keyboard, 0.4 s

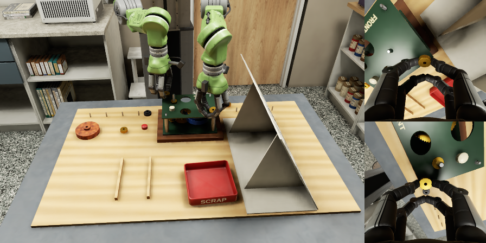R -84 578 919, 0 100 0, -30 0 -95, 18, tips 18 -16 145, 18 18 146, -18 5 141, -18 -4 141. L 84 576 788, 0 100 0, 80 0 -61, 18, tips 19 16 146, 18 -19 146, -18 -4 142, -18 6 142. Base. Camera 698, -1 61 79, 100 2 0

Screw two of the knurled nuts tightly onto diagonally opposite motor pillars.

R> x15 L> d2 w2 x15
